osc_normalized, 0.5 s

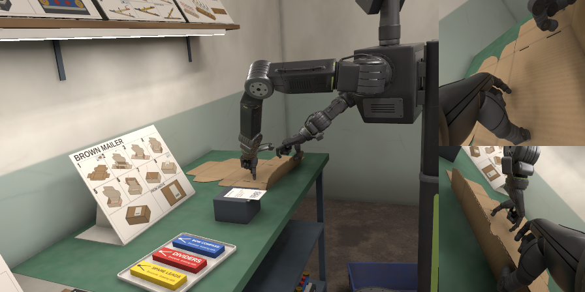R 442 -39 54, 24 11 -96, 82 51 26, 32, tips 12 9 91, 13 70 92, 5 37 62, -8 34 55, -18 33 50. L 549 59 13, 1 0 -100, -60 80 0, 47, tips 11 1 104, 13 -81 105, 5 -36 62, -8 -34 56, -18 -33 50. Base. Camera -210 1387 517, 55 -80 -24, -83 -54 -9

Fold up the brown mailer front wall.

[0.102, 0.006, 0.022, 0.000, 0.000, 0.000, 0.20, 0.000, 0.000, 0.000, 0.000, 0.000, 0.000, 0.000, 0.000, 0.000, 0.000, 0.000, 0.000, 0.000, 0.000, 0.000, 0.000, 0.000, 0.000, 0.000, 0.000, 0.000, 0.21, 0.000, 0.000, 0.000, 0.000, 0.000, 0.000, 0.000, 0.000, 0.000, 0.000, 0.000, 0.000, 0.000, 0.000, 0.000, 0.000, 0.000, 0.000]
